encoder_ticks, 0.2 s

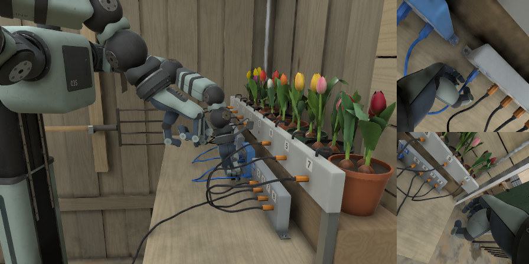R joints 140 63 41 118 53 12 -40, 498 -310 1037, 1 1 -100, 100 0 1, 13, tips 14 22 90, 14 57 92, 6 37 62, -8 33 55. L joints 81 7 74 54 48 -5 61, 611 -18 845, 27 -81 -53, -2 -55 83, 6, tips 14 -26 91, 15 -51 91, 6 -37 62, -8 -34 56. Torso joints 775. Base. Camera 570 -791 1198, -10 96 -26, 99 10 -1
3643,2760,2518,3394,2653,2180,1588,13,14,22,90,14,57,92,6,37,62,-8,33,55,2975,2133,2887,2665,2594,1993,2739,6,14,-26,91,15,-51,91,6,-37,62,-8,-34,56,775,0,0,2048

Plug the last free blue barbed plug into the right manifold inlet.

3643,2760,2518,3394,2653,2180,1589,13,15,21,91,15,58,91,6,37,62,-8,33,55,2975,2133,2886,2662,2594,1990,2737,1,14,-28,91,15,-46,91,6,-37,63,-8,-34,55,775,0,0,2048
